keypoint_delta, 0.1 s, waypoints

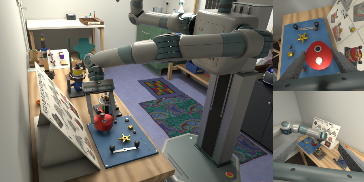R -33 78 1239, -28 42 -86, -90 20 39, 128. L -111 523 772, 24 75 -62, -93 0 -36, 80. Base. Camera 575, 2 45 89, 100 -5 0

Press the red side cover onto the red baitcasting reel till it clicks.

R501500500499500500499499501 L537438528429501539422499445 B500500500
